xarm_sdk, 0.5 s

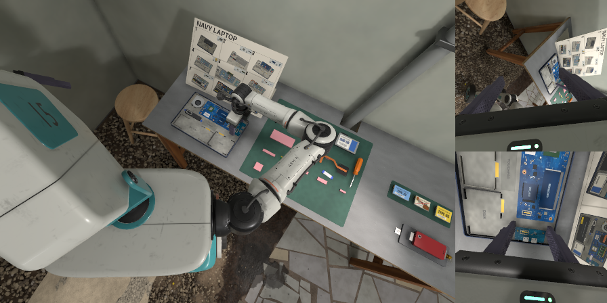R 462 -263 20, 0 1 -100, 84 -55 0, 71. L 445 368 261, 29 -60 -74, 47 -59 66, 128. Base. Camera 22 -188 940, 32 -3 -95, -2 -100 3
right.set_servo_cartesian([462.4, -262.7, 20.5, 180.0, -0.4, 56.8])
right.set_gripper_position(475)
left.set_servo_cartesian([444.6, 368.1, 261.4, 138.6, 6.6, 33.0])
left.set_gripper_position(850)
base.move(0.0, 0.0, 0.0)

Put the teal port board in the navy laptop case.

right.set_servo_cartesian([461.4, -262.7, 22.9, 179.9, -0.4, 56.7])
right.set_gripper_position(574)
